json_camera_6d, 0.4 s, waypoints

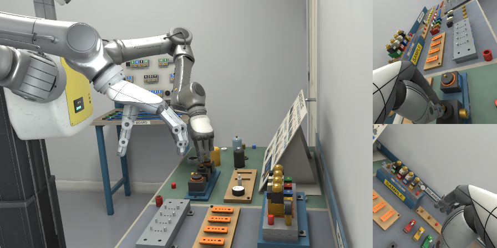R -71 48 794, 8 97 24, 99 -6 -9, 104, tips 9 -10 133, 25 112 135, 7 113 135, -11 113 131. L 51 119 1334, 8 97 24, -26 -21 94, 0, tips 17 -42 134, 17 -60 135, 7 -49 68, -11 -47 60. Base. Camera 535, -8 -97 -24
{"right": {"position": [-0.071, 0.048, 0.794], "rotation": [0.075, -0.244, 0.967, 0.994, -0.056, -0.092], "gripper": 0.104, "thumb": [0.009, -0.010, 0.133], "index": [0.025, 0.112, 0.135], "middle": [0.007, 0.113, 0.135], "ring": [-0.011, 0.113, 0.131]}, "left": {"position": [0.051, 0.119, 1.334], "rotation": [-0.961, 0.137, -0.239, -0.264, -0.214, 0.940], "gripper": 0.000, "thumb": [0.017, -0.042, 0.134], "index": [0.017, -0.060, 0.135], "middle": [0.007, -0.049, 0.068], "ring": [-0.011, -0.047, 0.060]}, "base": [0.000, 0.000, 0.000]}

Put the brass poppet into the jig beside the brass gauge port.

{"right": {"position": [-0.071, 0.048, 0.794], "rotation": [0.075, -0.242, 0.967, 0.994, -0.058, -0.092], "gripper": 0.104, "thumb": [0.009, -0.010, 0.133], "index": [0.025, 0.112, 0.135], "middle": [0.007, 0.113, 0.135], "ring": [-0.011, 0.113, 0.131]}, "left": {"position": [0.051, 0.121, 1.336], "rotation": [-0.963, 0.120, -0.243, -0.262, -0.190, 0.946], "gripper": 0.001, "thumb": [0.018, -0.051, 0.131], "index": [0.019, -0.053, 0.133], "middle": [0.007, -0.048, 0.068], "ring": [-0.011, -0.046, 0.060]}, "base": [0.000, 0.000, 0.000]}
